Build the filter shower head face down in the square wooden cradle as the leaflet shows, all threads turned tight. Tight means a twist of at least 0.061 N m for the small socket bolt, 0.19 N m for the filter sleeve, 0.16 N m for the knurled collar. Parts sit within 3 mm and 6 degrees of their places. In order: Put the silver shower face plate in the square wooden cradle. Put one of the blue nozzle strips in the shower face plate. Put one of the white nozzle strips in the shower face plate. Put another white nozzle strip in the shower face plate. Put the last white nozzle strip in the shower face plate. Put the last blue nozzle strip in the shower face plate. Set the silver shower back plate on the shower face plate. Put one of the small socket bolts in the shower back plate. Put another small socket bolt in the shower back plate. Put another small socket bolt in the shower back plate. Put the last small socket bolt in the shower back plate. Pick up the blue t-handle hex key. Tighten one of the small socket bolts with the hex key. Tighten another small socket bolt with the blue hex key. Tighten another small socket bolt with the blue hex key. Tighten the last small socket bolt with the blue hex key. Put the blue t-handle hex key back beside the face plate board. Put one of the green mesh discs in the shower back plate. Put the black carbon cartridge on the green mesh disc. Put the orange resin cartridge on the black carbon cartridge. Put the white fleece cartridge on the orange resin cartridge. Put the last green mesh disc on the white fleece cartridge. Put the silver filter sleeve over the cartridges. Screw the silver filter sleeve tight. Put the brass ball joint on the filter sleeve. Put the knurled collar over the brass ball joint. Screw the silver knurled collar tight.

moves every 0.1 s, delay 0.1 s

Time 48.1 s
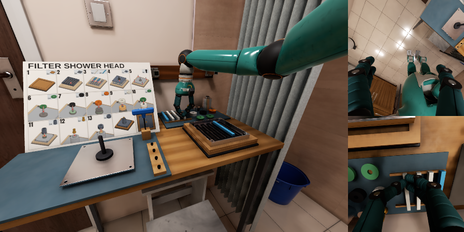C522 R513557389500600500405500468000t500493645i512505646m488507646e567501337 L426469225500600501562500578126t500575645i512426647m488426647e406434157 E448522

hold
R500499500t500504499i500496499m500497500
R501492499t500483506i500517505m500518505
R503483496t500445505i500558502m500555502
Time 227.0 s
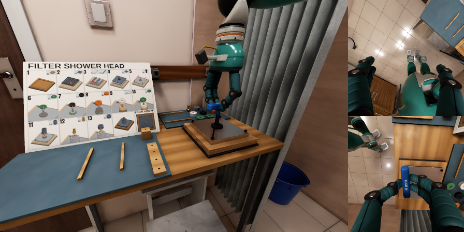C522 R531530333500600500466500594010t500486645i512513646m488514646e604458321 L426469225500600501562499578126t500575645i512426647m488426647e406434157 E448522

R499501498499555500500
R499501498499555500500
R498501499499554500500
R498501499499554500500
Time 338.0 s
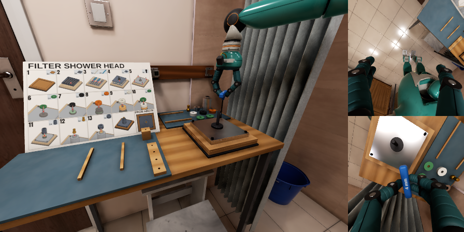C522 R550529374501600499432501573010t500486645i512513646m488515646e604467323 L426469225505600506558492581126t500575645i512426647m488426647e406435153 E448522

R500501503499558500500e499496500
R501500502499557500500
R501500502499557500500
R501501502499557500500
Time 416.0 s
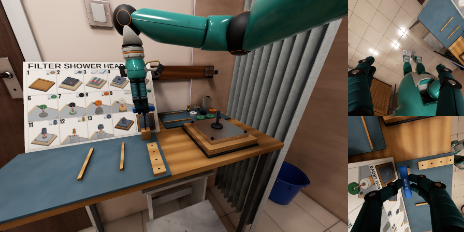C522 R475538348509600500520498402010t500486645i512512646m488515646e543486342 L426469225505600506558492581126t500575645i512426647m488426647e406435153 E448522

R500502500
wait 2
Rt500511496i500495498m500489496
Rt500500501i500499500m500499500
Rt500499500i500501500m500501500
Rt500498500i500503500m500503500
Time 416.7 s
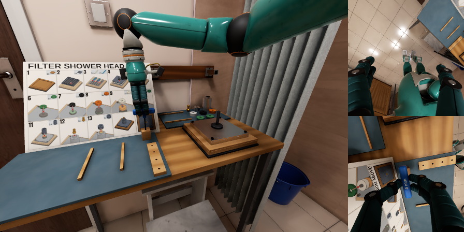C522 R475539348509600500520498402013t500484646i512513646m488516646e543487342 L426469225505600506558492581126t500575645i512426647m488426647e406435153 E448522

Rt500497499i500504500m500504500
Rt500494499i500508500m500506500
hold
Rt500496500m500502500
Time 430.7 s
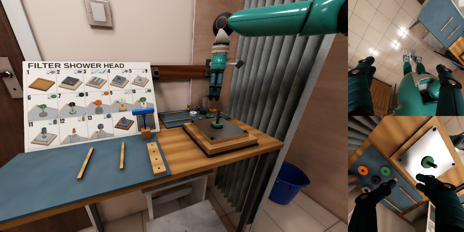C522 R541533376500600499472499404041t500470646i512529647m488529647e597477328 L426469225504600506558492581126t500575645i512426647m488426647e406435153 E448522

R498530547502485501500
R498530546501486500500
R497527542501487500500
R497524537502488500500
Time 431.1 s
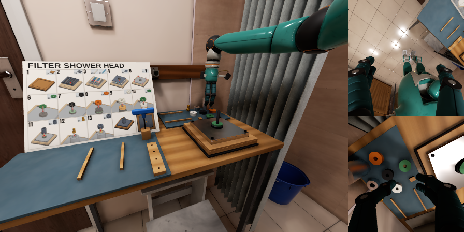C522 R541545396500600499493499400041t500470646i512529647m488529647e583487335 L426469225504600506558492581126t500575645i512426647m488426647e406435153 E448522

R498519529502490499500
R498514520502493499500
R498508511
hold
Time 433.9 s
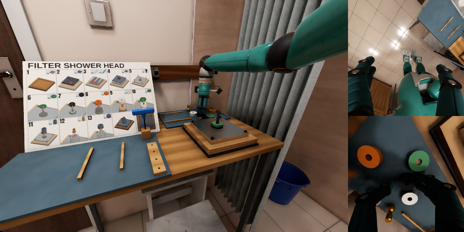C522 R538561403500600500474500404041t500470646i512529647m488529647e572497337 L426469225504600506558492581126t500575645i512426647m488426647e406435153 E448522

Rt500505500i500495500m500495500
Rt500505500i500495500m500495500
Rt500505500i500495500m500495500
Rt500501500i500499500m500495500
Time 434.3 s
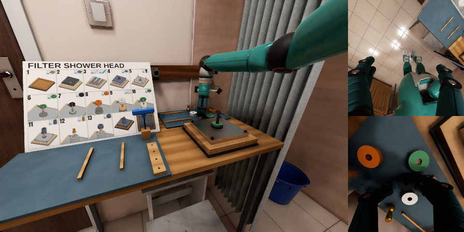C522 R538561403500600500474500404031t500475646i512524647m488523647e572497337 L426469225505600506558492581126t500575645i512426647m488426647e406435153 E448522

Rt500502500i500499500m500499500
Rt500505498i500496499m500498499
Rt500509497i500493498m500496498
Rt500510497i500492498m500494498
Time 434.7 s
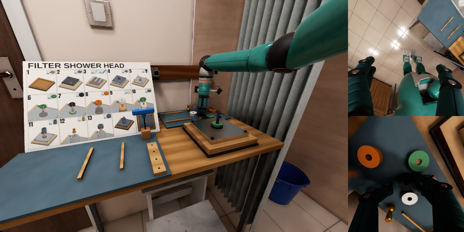C522 R538561403500600500474500404029t500476646i512523647m488522647e572497337 L426469225505600506558492581126t500575645i512426647m488426647e406435153 E448522

hold
Ri500492498
Rm500494498
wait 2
R500495500
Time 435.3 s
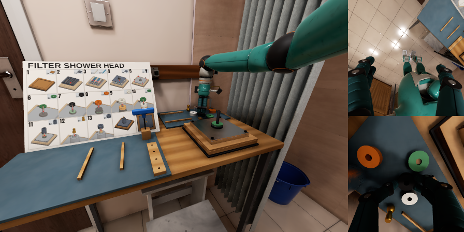C522 R538561403500600499474499404028t500477645i512523647m488521646e572497337 L426469225505600506558492581126t500575645i512426647m488426647e406435153 E448522

R500489497
R501484489
R503483479
R503479468
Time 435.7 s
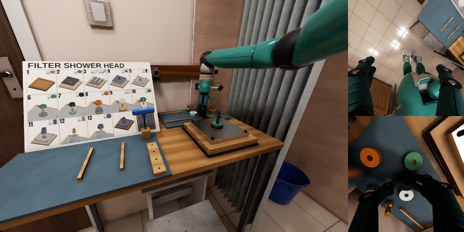C522 R538556399500600500474500404028t500477645i512523647m488521646e575495337 L426469225505600506558492581126t500575645i512426647m488426647e406435153 E448522

R504475459
R504471454
R504470451
R504470450
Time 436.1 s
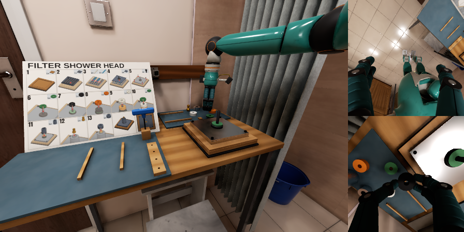C522 R539545382500600501474501403028t500477645i512523647m488521646e591486332 L426469225505600506558492581126t500575645i512426647m488426647e406435153 E448522

R504472451
R503476454
R503482458
R503494469
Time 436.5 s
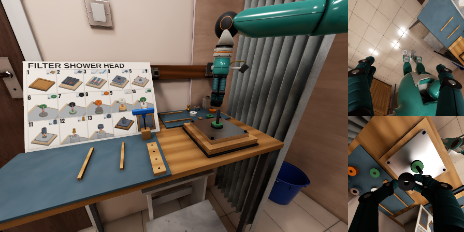C522 R540534362500600501474501403028t500477645i512523647m488521646e603477324 L426469225505600506558492581126t500575645i512426647m488426647e406435153 E448522

R502505482
R501508492
R500507498
R500504500
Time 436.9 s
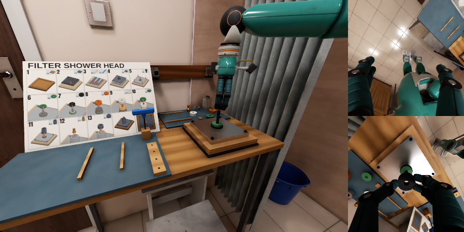C522 R541535354500600500474500403028t500477645i512523647m488521646e607480321 L426469225505600506558492581126t500575645i512426647m488426647e406435153 E448522

hold
hold
R499501501
R499502501
R500504500
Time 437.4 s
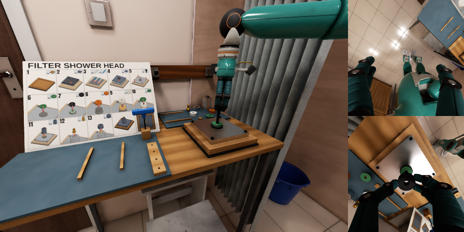C522 R540536355500600500474500403028t500477645i512523647m488521646e607481321 L426469225504600506558492581126t500575645i512426647m488426647e406435153 E448522

R500505500
R500506500
R500508500
R500513500
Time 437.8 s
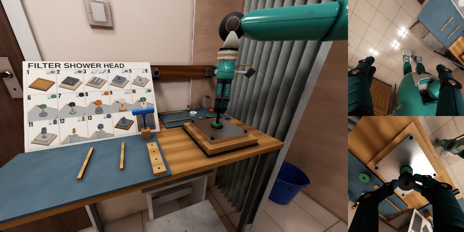C522 R540539355500600500474500403028t500477645i512523647m488521646e607481321 L426469225504600506558492581126t500575645i512426647m488426647e406435153 E448522

R500517500
R500519500
R499520500
R499516500
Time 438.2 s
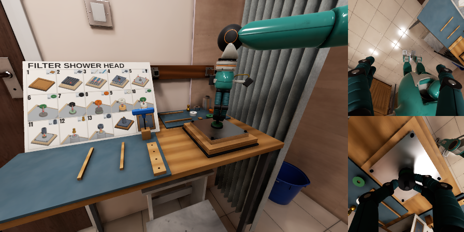C522 R540546355500600500474500403028t500477645i512523647m488521646e607483321 L426469225505600506558492581126t500575645i512426647m488426647e406435153 E448522

R500511500
hold
hold
hold
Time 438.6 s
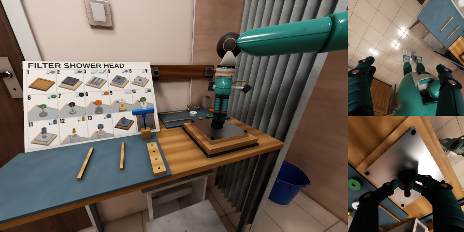C522 R540550355500600500474500403028t500477645i512523647m488521646e607485321 L426469225504600506558492581126t500575645i512426647m488426647e406435153 E448522

R500501500t500506498i500494498m500496499
Rt500502500i500498500m500499500
Rt500499500i500501500m500501500
Rt500498500i500502500m500502500
Rt500497500i500503500m500503500
Rt500496500i500504500m500504500
Rt500496500i500504500m500505500
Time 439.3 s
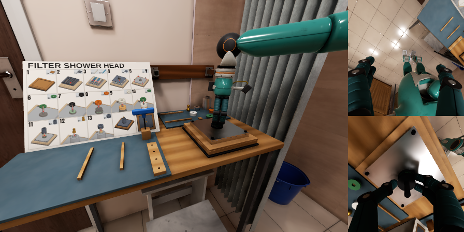C522 R540550355500600500474500403034t500473646i512526647m488524646e607485321 L426469225505600506558492581126t500575645i512426647m488426647e406435153 E448522

Rm500504500
hold
hold
Rm500501500
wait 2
R500490500
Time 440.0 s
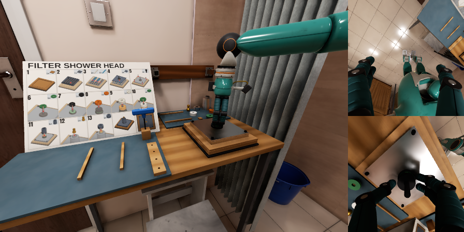C522 R540550355500600500474500403041t500470646i512529647m488529646e607485321 L426469225505600506558492581126t500575645i512426647m488426647e406435153 E448522

R500480501
R501469504
R503464508500501500500
R506467519500505500500
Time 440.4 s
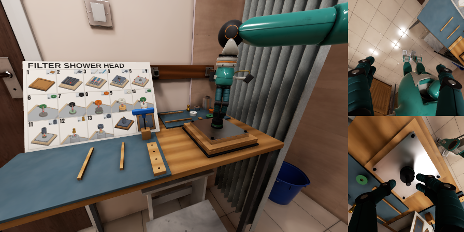C522 R541540356500600500474500403041t500470646i512529647m488529646e607482321 L426469225505600506558492581126t500575645i512426647m488426647e406435153 E448522

R509477530500509501500
R510493539501512501500
R511507544501514501500
R511516546501515502500
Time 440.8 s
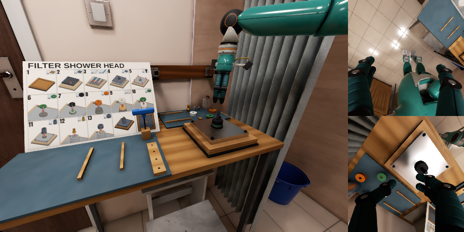C522 R544533369498600501460500408041t500470646i512529647m488529646e605479323 L426469225505600506558492581126t500575645i512426647m488426647e406435153 E448522

R511520545501514502500
R511522545502513501500
R511523545502513501500
R511523545502513502500
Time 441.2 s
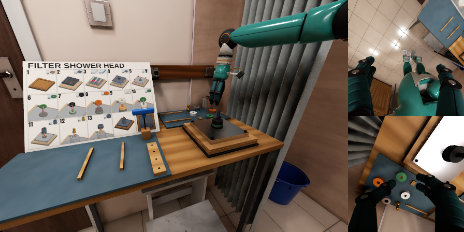C522 R550541389496600502442500418041t500470646i512529647m488529646e598480328 L426469225504600506558492581126t500575645i512426647m488426647e406435153 E448522

R510523546502513502500
R509521542502512501500
R507519536502511501500
R506514528502508500500
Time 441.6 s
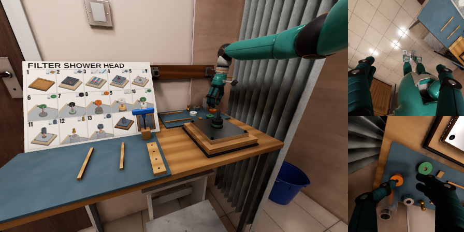C522 R554550407494600505428499431041t500470646i512529647m488529646e586489334 L426469225504600506558492581126t500575645i512426647m488426647e406435153 E448522

R504510520502505500500
R502506511501503500500
hold
hold
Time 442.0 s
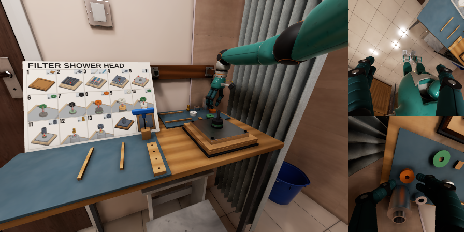C522 R556554414494600506423499436041t500470646i512529647m488529646e575492338 L426469225504600506558492581126t500575645i512426647m488426647e406435153 E448522

hold
R499505500501500499500
R498510500
R499512500
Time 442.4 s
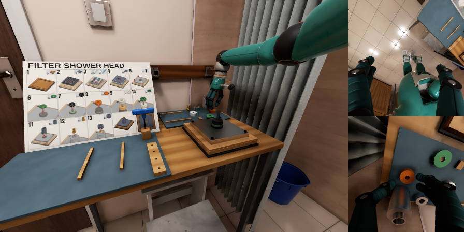C522 R556555414495600507423501436041t500470646i512529647m488529646e575492337 L426469225505600506558492581126t500575645i512426647m488426647e406435153 E448522

R499511500
R499511500
R500510500
R500506500
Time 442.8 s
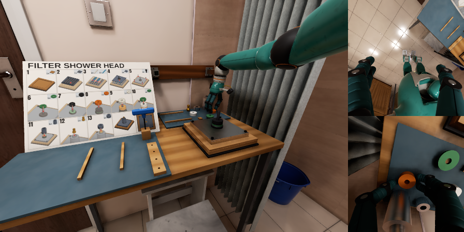C522 R556560414495600507423501436041t500470646i512529647m488529646e574494337 L426469225505600506558492581126t500575645i512426647m488426647e406435153 E448522

hold
Rt500505500i500496500m500496500
Ri500495500m500495500
Rt500505500
Rt500505500i500495500m500495500
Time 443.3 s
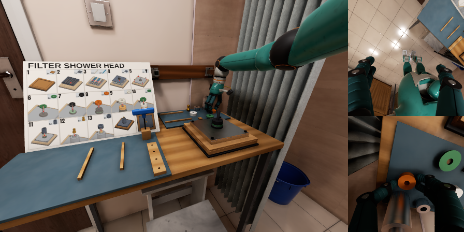C522 R556561414495600507423500436036t500473646i512528647m488526646e574495337 L426469225505600506558492581126t500575645i512426647m488426647e406435153 E448522

Rt500505500i500495500m500495500
Rt500501500i500495500m500495500
Rt500503499i500498500m500499500
Rt500506498i500496499m500497499
Rt500510497i500494498m500495498
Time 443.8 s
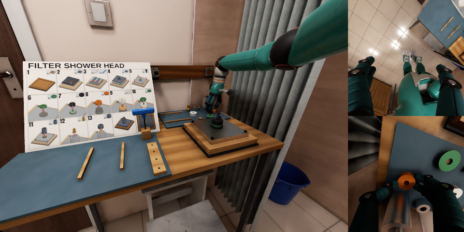C522 R556560414495600507423500436030t500476646i512525647m488522647e574495337 L426469225505600506558492581126t500575645i512426647m488426647e406435153 E448522

Ri500493498m500494498
Rt500509497i500492498m500493498
hold
hold
R500496499
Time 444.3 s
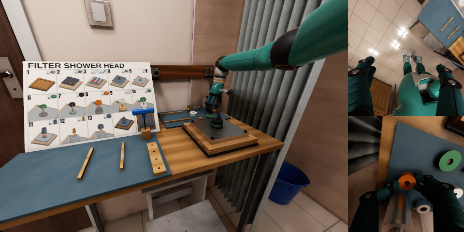C522 R556561414495600507423500436028t500478645i512525646m488523647e574495337 L426469225505600506558492581126t500575645i512426647m488426647e406435153 E448522

R500490496
R498486488
R496485478
R493482466
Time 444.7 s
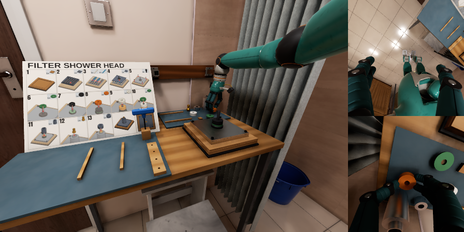C522 R555557412495600507423501436028t500478645i512525646m488523647e579493336 L426469225505600506558492581126t500575645i512426647m488426647e406435153 E448522

R491478457
R489476452
R488476450
R488476449
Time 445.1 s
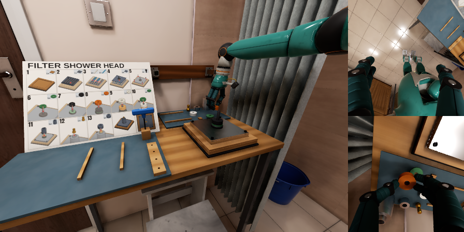C522 R551549395495600508423502436028t500478645i512525646m488523647e596485329 L426469225505600506558492581126t500575645i512426647m488426647e406435153 E448522

R488475449
R488475450
R489477451
R489482454
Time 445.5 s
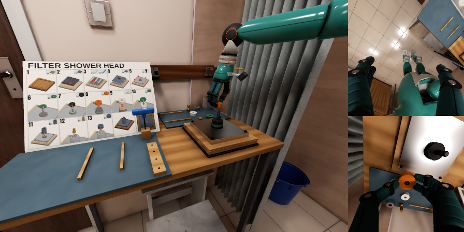C522 R545538373495600508424502436028t500478645i512525646m488523647e607478322 L426469225505600506558492581126t500575645i512426647m488426647e406435153 E448522

R490488459
R493498470
R496506483
R498509493
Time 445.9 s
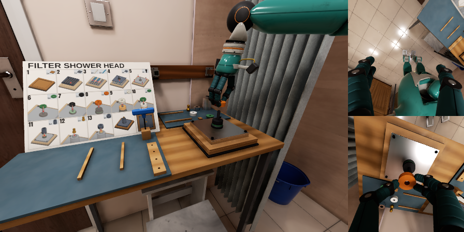C522 R541533356495600508423501436028t500478645i512525646m488523647e611480318 L426469225505600506558492581126t500575645i512426647m488426647e406435153 E448522

R499508498
hold
R500501500
hold
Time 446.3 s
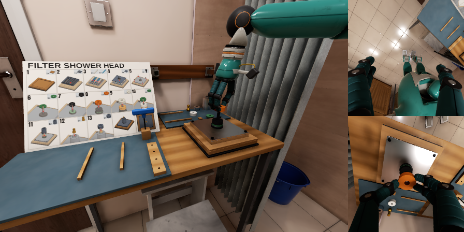C522 R541537354495600508423501436028t500478645i512525646m488523647e611481317 L426469225505600506558492581126t500575645i512426647m488426647e406435153 E448522

hold
R500501501
R500501502
hold
hold
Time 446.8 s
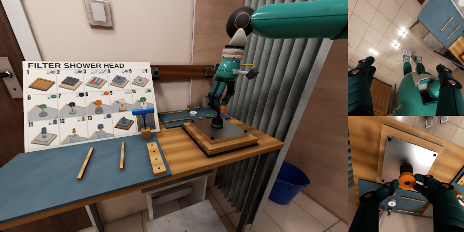C522 R541537355495600507423501436028t500478645i512525646m488523647e611481317 L426469225505600506558492581126t500575645i512426647m488426647e406435153 E448522

hold
R501500501
R501501501
R501503500
R500506500
R500508500
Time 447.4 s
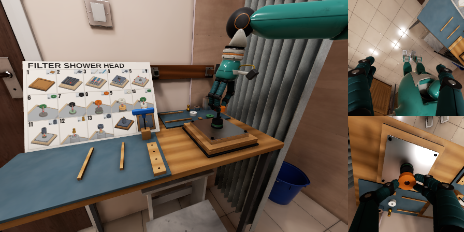C522 R541537355495600507424501436028t500478645i512525646m488523647e611481317 L426469225505600506558492581126t500575645i512426647m488426647e406435153 E448522

R500510501
R500514501
R500517500
R500514500
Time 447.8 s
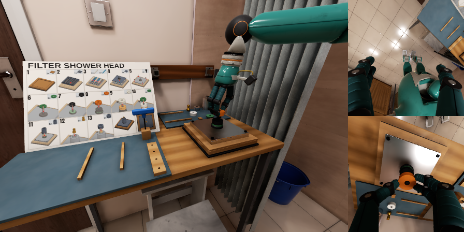C522 R541542355495600507424501436028t500478645i512525646m488522647e611482317 L426469225505600506558492581126t500575645i512426647m488426647e406435153 E448522

R500508500
R500504500
hold
hold
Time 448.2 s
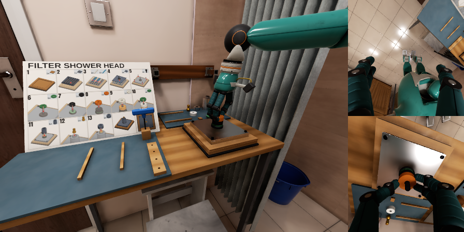C522 R541546355495600508424501436028t500478645i512525646m488522647e611483317 L426469225505600506558492581126t500575645i512426647m488426647e406435153 E448522

hold
Rt500504499i500496499m500496499
Rt500501500i500499500m500499500
Rt500499500i500502500m500502500
Rt500497500i500503500m500503500
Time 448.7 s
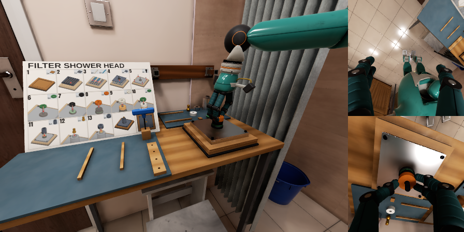C522 R541546355495600508424501436030t500477646i512526647m488523647e611483317 L426469225505600506558492581126t500575645i512426647m488426647e406435153 E448522

Rt500496500i500504500m500504500
Rt500494500i500504500m500505500
Ri500502500
Ri500499500m500502500
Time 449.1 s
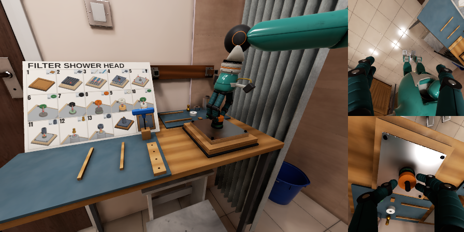C522 R541546355495600508424501436039t500472646i512530647m488528647e611483317 L426469225505600506558492581126t500575645i512426647m488426647e406435153 E448522

Ri500499500
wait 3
R500490500
R499481503
R496477514499500499500
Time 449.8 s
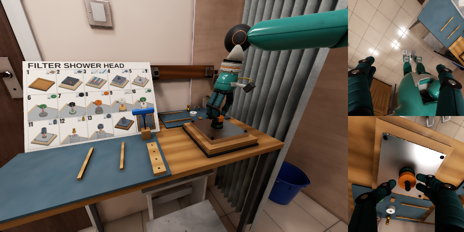C522 R541545355495600507423501436041t500470646i512529647m488529647e611483317 L426469225505600506558492581126t500575645i512426647m488426647e406435153 E448522

R493479527
R489490536498500499500
R488503540498500499500
R489508539498500499500
